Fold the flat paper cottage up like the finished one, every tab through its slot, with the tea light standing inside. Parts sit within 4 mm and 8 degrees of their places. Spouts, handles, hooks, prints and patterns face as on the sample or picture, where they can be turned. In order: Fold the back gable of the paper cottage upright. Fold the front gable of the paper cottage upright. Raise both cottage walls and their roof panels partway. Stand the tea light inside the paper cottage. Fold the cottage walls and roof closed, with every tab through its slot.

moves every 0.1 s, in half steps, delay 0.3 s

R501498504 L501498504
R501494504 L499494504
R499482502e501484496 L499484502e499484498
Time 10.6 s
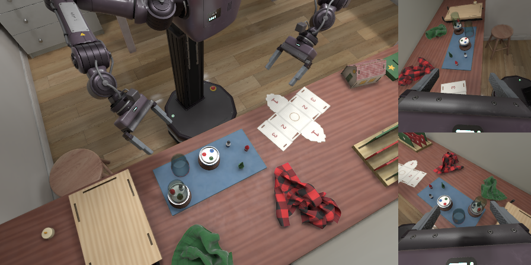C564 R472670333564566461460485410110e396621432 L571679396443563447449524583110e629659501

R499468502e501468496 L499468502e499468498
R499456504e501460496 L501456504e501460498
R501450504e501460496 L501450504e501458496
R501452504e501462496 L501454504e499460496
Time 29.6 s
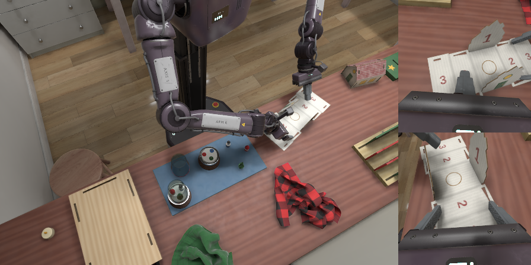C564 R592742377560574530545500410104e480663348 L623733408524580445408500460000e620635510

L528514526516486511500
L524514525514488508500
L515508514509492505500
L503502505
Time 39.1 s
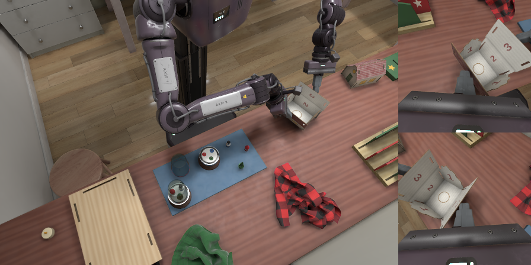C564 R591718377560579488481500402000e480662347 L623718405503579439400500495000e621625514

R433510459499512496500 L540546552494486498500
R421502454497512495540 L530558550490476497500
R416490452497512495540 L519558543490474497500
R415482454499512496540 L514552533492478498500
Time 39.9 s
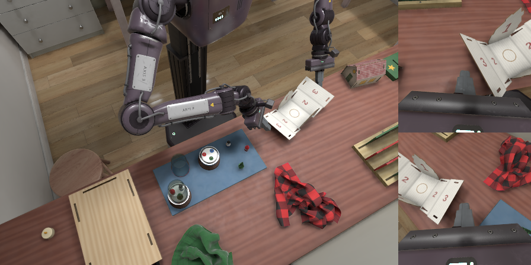C564 R569720364562576479469499405000e453653341 L637734423514575435402500479000e619624516

R411478463497512497500
R410478465499512496500 L498498499
R408480466499512496500
R408480466497512495500
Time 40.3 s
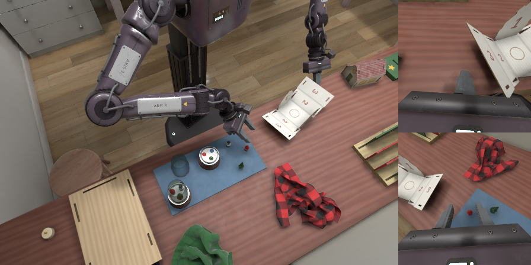C564 R547715354561574471459498409055e433641344 L638739425519573434404500472000e619627516

R407480468497514495500
R407482468497514495500
R409480469497512495500
R409480469497512495500
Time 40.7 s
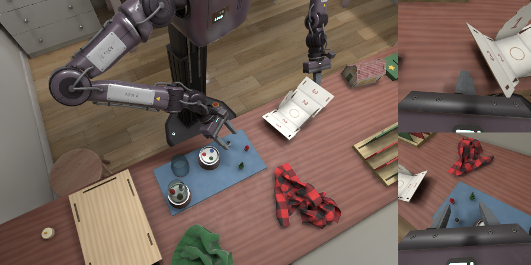C564 R527710346561571465451499413062e417625352 L638739425519573434404500472000e619627516

R407480468499512498500
R407482468499514498500
R407484468497516495500
R407490468499516496500e491448539
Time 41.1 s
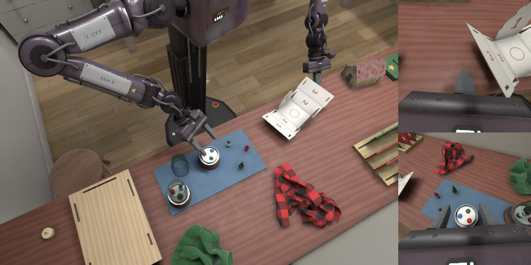C564 R509706341560569458443499418062e408608361 L638739425519573434404500472000e619627516

R408496466499520498500
R408502466500526500500
R407510468502530501500
R408512466500532500500
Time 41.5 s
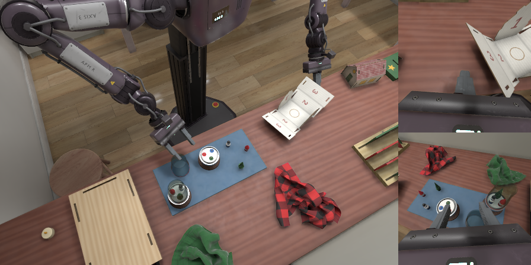C564 R486702333556567451434500425062e406593371 L638739425519573434404500472000e619627516

R408514466500532500500
R405516468502532501500
R405516468502532501500e495502509
R408516466502534501500
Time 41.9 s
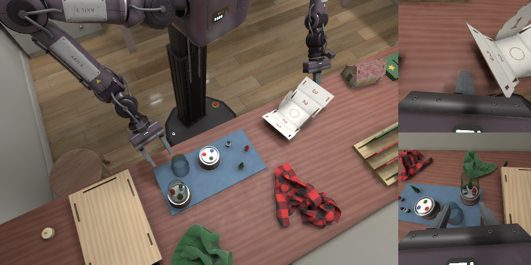C564 R466704326544567440419501441062e406589374 L638739425519573434404500472000e619627516

R408514466502534501500
R405516468502532501500
R405516468502532501500
R407514468502532501500
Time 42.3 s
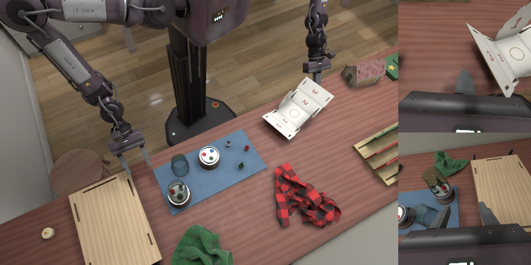C564 R445708319528568432407502463062e405589375 L638739425519573434404500472000e619627516

R408514466502534501500e495510503
R410516465502534501500e494514500
R411518463501532502500e495518495
R411520461501532502500
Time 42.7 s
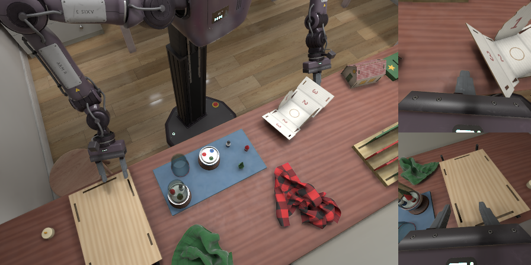C564 R425711312511569428401502487062e405590375 L638739425519573434404500472000e619627516

R416522458502532501500
R417524454502534501500
R418524453502534501500
R418522453502532501500
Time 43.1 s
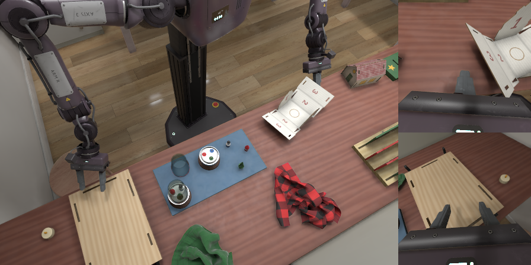C564 R407715304495570428400501508062e404594374 L638739425519573434404500472000e619627516

R417522454504532501500
R419522455504532501500
R428520460502530501500
R441518467502524501500
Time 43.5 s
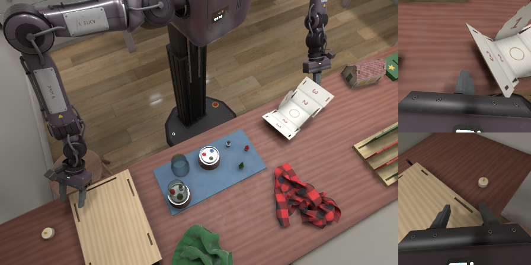C564 R386721293476571434407501536062e405601369 L638739425519573435404500472000e619627516

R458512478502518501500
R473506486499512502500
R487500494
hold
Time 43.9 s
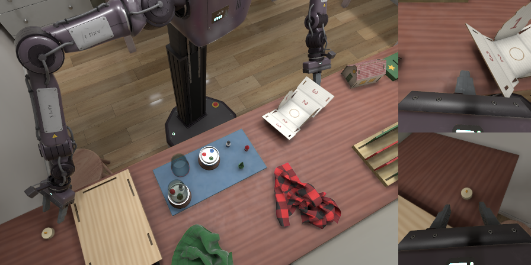C564 R370726284462572442416500555062e408610362 L638739425519573435404500472000e619627516

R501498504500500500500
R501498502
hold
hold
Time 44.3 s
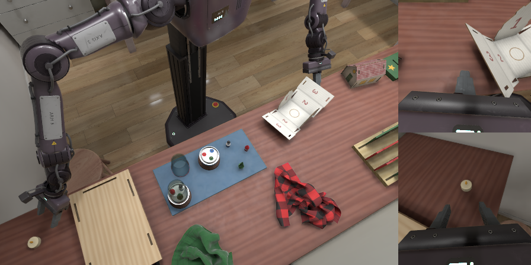C564 R366727282459572444420500559062e409613360 L638739425519573435404500472000e619627516

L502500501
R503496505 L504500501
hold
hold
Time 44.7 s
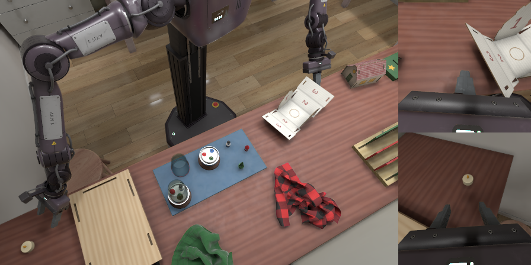C564 R366727282459572444420500559062e409613360 L638739425519573435404500472000e619627516

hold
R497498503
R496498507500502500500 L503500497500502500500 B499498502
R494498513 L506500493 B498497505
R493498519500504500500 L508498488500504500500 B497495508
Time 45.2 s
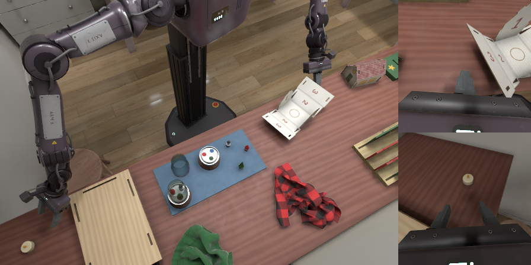C564 R367727282459572444420500559062e409613360 L638739425519573434404500472000e619627516

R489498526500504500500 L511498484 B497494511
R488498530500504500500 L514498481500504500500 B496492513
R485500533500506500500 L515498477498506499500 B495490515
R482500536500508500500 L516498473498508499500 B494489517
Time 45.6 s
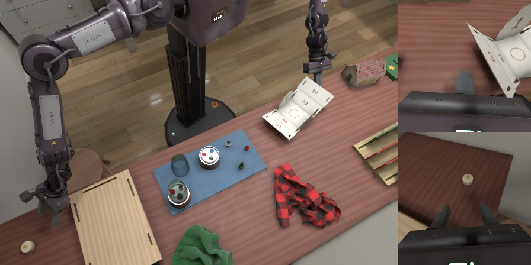C564 R366727282458572445420500560062e408612359 L639739425518573435404500473000e617628517

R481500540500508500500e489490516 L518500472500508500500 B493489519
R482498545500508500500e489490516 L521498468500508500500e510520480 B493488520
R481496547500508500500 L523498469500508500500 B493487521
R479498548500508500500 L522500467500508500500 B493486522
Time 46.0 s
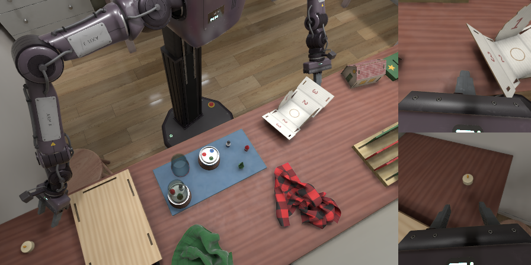C564 R367727282458572445420499560062e407610356 L639739425519573434404500472000e610632519

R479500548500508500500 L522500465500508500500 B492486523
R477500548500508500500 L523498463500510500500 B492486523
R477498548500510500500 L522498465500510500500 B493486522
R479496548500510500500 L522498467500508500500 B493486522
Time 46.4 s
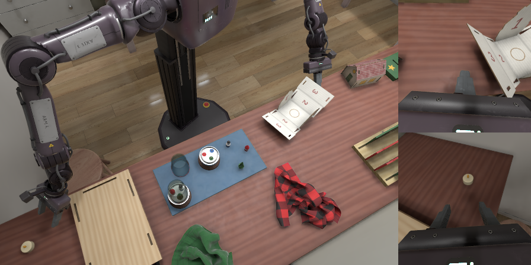C564 R367727282458572445420499560062e405607351 L639739425519573434404500472000e601637521

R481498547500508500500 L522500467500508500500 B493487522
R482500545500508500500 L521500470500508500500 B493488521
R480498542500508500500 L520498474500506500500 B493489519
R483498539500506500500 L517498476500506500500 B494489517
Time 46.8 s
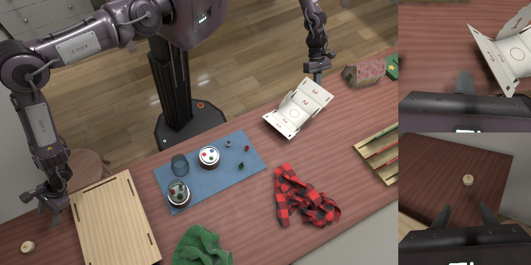C564 R367727282458572445420499560062e404604345 L639739425519573434404500472000e591642520

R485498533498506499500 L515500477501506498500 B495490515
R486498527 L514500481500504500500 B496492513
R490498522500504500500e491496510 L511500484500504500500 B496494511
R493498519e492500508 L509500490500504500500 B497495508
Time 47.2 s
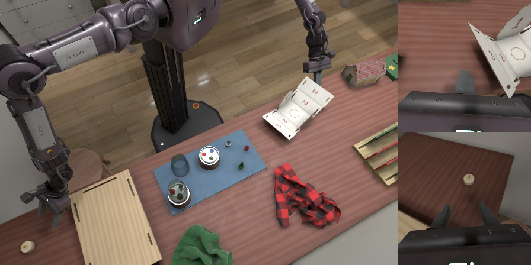C564 R367727282459572444419499559062e404602340 L639739426519573434404500472000e583646518

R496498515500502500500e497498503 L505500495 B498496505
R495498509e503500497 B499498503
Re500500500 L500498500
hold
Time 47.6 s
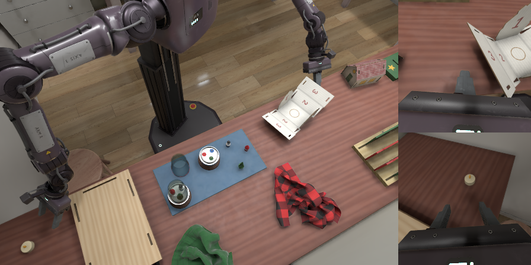C564 R368727281459572444419500559062e404601337 L639739426519573435404500472000e579647516

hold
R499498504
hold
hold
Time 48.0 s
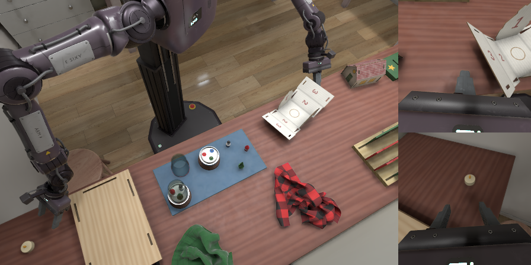C564 R367727281459572444419500559062e404601337 L638739426519573435404500472000e579648516

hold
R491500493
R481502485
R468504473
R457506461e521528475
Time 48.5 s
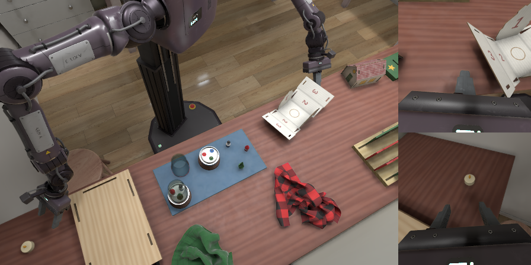C564 R367727281459572444419500559062e404601337 L638739426519573435404500471000e579648516

R445512450e532544465
R441516444e541560465
R445522450498502499500
R455528459
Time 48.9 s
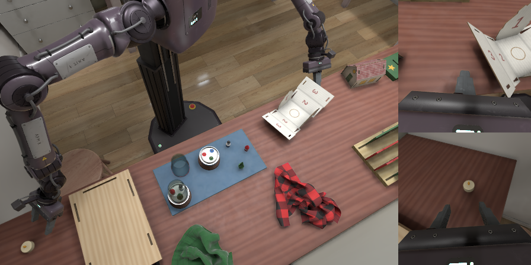C564 R361728275459572444419500559062e406605333 L638739426519573435404500471000e579648516

R469532469
R477534479e513572506
R485530488
R487524494499500502473
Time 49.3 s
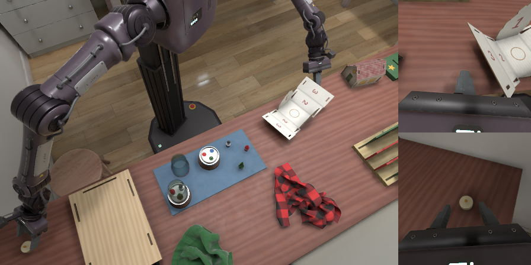C564 R349733264459572444420500559062e414621327 L638739426519573435404500471000e579648516

R497516495
R498508499500500500500
R498502501
hold
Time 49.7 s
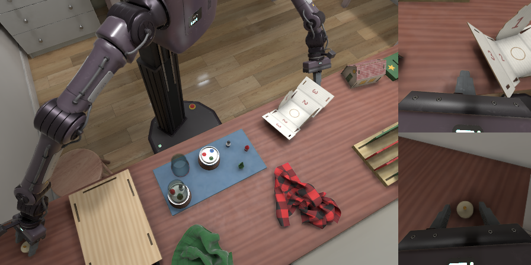C564 R345740260459572444419500559062e416634328 L638739426519573435404500471000e579648516

R499500502500500500497
hold
hold
hold
R503492503
